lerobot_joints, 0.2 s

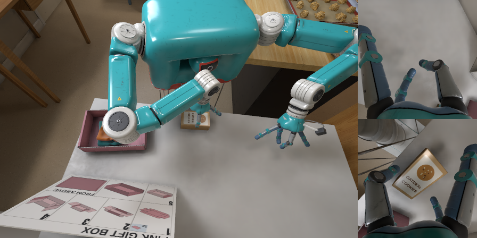R joints 82 27 -68 126 86 -96 128, 268 -36 842, -4 1 -100, 97 -24 -4, 92, tips 0 -53 123, 96 0 108, 0 53 123, -96 0 108. L joints 79 79 -75 131 63 -61 -120, 468 245 876, 52 -17 -84, 79 -28 54, 14, tips 0 14 123, 96 0 109, 0 -14 123, -96 0 108. Torso joints 336. Base. Camera 606 -216 1488, -45 13 -88, 19 98 5
{"right_j1.pos": 82.5, "right_j2.pos": 27.0, "right_j3.pos": -68.5, "right_j4.pos": 126.3, "right_j5.pos": 86.2, "right_j6.pos": -95.5, "right_j7.pos": 128.2, "right_grip.pos": 73, "right_thumb_x.pos": 0.0, "right_thumb_y.pos": -52.5, "right_thumb_z.pos": 122.9, "right_index_x.pos": 96.4, "right_index_y.pos": 0.0, "right_index_z.pos": 108.3, "right_middle_x.pos": 0.0, "right_middle_y.pos": 52.6, "right_middle_z.pos": 123.0, "right_ring_x.pos": -96.3, "right_ring_y.pos": 0.0, "right_ring_z.pos": 108.4, "left_j1.pos": 78.7, "left_j2.pos": 79.2, "left_j3.pos": -75.0, "left_j4.pos": 131.3, "left_j5.pos": 62.6, "left_j6.pos": -60.5, "left_j7.pos": -119.8, "left_grip.pos": 11, "left_thumb_x.pos": 0.0, "left_thumb_y.pos": 13.7, "left_thumb_z.pos": 123.3, "left_index_x.pos": 96.1, "left_index_y.pos": 0.0, "left_index_z.pos": 108.7, "left_middle_x.pos": 0.0, "left_middle_y.pos": -13.6, "left_middle_z.pos": 122.7, "left_ring_x.pos": -95.8, "left_ring_y.pos": 0.0, "left_ring_z.pos": 108.5, "t1.pos": 335.9, "forward.pos": 0.0, "left.pos": 0.0, "turn_left.pos": 0.0}

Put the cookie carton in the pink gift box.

{"right_j1.pos": 81.2, "right_j2.pos": 26.7, "right_j3.pos": -70.1, "right_j4.pos": 126.2, "right_j5.pos": 84.0, "right_j6.pos": -94.7, "right_j7.pos": 128.0, "right_grip.pos": 69, "right_thumb_x.pos": 0.0, "right_thumb_y.pos": -51.3, "right_thumb_z.pos": 123.0, "right_index_x.pos": 96.1, "right_index_y.pos": 0.0, "right_index_z.pos": 108.5, "right_middle_x.pos": 0.0, "right_middle_y.pos": 51.3, "right_middle_z.pos": 123.0, "right_ring_x.pos": -96.0, "right_ring_y.pos": 0.0, "right_ring_z.pos": 108.6, "left_j1.pos": 78.7, "left_j2.pos": 79.2, "left_j3.pos": -75.0, "left_j4.pos": 131.3, "left_j5.pos": 62.6, "left_j6.pos": -60.5, "left_j7.pos": -119.8, "left_grip.pos": 11, "left_thumb_x.pos": 0.0, "left_thumb_y.pos": 13.7, "left_thumb_z.pos": 123.4, "left_index_x.pos": 95.9, "left_index_y.pos": 0.0, "left_index_z.pos": 109.1, "left_middle_x.pos": 0.0, "left_middle_y.pos": -13.6, "left_middle_z.pos": 122.7, "left_ring_x.pos": -95.2, "left_ring_y.pos": 0.0, "left_ring_z.pos": 109.1, "t1.pos": 335.9, "forward.pos": 0.0, "left.pos": 0.0, "turn_left.pos": 0.0}
